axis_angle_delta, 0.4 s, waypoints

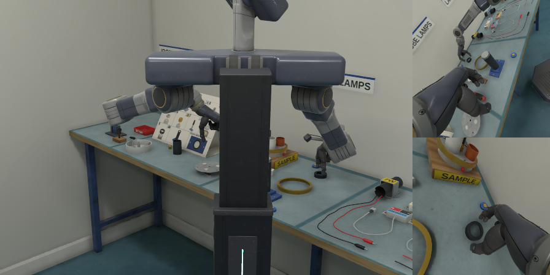R 648 -371 39, 1 0 -100, 100 1 1, 67, tips 15 6 125, 23 88 126, 6 88 125, -10 40 66, -22 39 59. L 479 98 229, 0 0 -100, -8 100 0, 52, tips 15 -13 124, 24 -81 125, 6 -80 125, -10 -40 66, -21 -39 60. Base. Camera -1422 55 858, 95 3 -31, 3 -100 0

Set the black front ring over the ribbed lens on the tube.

right position: 0.6 0.1 -2.3; rotation: -0.68 0.73 0.00 0.7; thumb: 0.0 0.0 0.0; index: 0.0 0.0 0.0; middle: 0.0 -0.1 0.0; ring: 0.0 0.0 0.0; little: 0.0 -0.1 0.0
left position: 0.0 0.0 0.0; gripper: 5.2; thumb: 0.0 0.0 0.0; index: 0.0 0.1 0.0; middle: 0.0 0.0 0.0; ring: 0.0 0.0 0.0; little: 0.1 0.1 -0.1
base: 0.0 0.0 0.0
